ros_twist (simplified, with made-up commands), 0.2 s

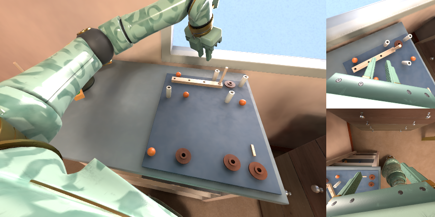R 390 -362 257, 0 0 -100, -84 -54 0, 110. L 657 133 168, 44 -17 -88, -33 -94 1, 27. Base. Head 30 52. Camera 171 38 433, 53 31 -79, 50 -87 0

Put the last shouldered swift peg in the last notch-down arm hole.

right_twist: {linear: {x: 0.000, y: 0.000, z: 0.000}, angular: {x: 0.00, y: 0.00, z: 0.00}}
right_gripper: {position: 0.110}
left_twist: {linear: {x: 0.127, y: -0.195, z: -0.034}, angular: {x: 0.01, y: -0.06, z: -0.47}}
left_gripper: {position: 0.027}
cmd_vel: {linear: {x: 0.000, y: 0.000}, angular: {z: 0.00}}
head: {pan: 0.00, tilt: 0.00}
